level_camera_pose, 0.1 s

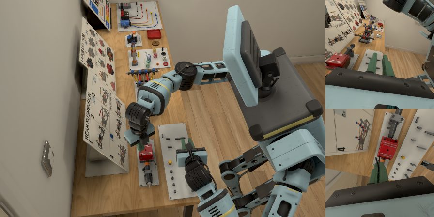R -86 991 708, 0 100 1, 81 0 59, 2. L 100 959 715, -13 28 95, 99 1 13, 16. Base. Camera 1147, 0 73 68, 100 0 0
R479748427500600501581500559002 L525740429487528595599501513016 B500500500

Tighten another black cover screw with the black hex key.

R479748427500600501545500589000
